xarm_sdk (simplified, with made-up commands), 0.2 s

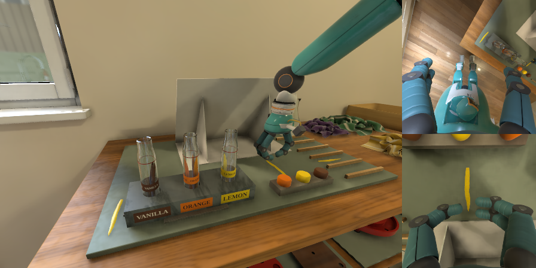R 325 -552 39, 2 1 -100, 46 89 1, 20, tips 0 -19 130, 12 18 130, -12 18 130. L 439 -22 428, 1 0 -100, 0 -100 0, 126, tips 0 75 145, 12 -74 147, -12 -74 147. Base. Head -46 21. Camera 173 -67 295, 65 -67 -36, -72 -70 0
right.set_servo_cartesian([324.6, -551.7, 39.3, 179.2, 0.6, 152.5])
right.set_gripper_position(138)
right.move_thumb(0.0, -19.3, 129.5)
right.move_index(11.5, 18.2, 130.2)
right.move_middle(-11.5, 18.3, 130.3)
left.set_servo_cartesian([439.3, -21.6, 428.3, -179.9, -0.4, 0.0])
left.set_gripper_position(850)
left.move_thumb(0.0, 75.1, 145.4)
left.move_index(11.5, -74.0, 146.6)
left.move_middle(-11.5, -74.0, 146.6)
base.move(0.0, 0.0, 0.0)
head.move(-45.8, 21.1)

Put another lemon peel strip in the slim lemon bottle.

right.set_servo_cartesian([322.1, -552.4, 19.9, 178.9, 0.8, 152.5])
right.move_thumb(0.0, -20.1, 129.7)
right.move_index(11.5, 18.3, 130.1)
right.move_middle(-11.5, 18.0, 130.4)
left.set_servo_cartesian([439.5, -21.5, 428.0, -179.9, -0.3, 0.0])
base.move(0.0, 0.1, 0.0)
head.move(-45.7, 21.0)
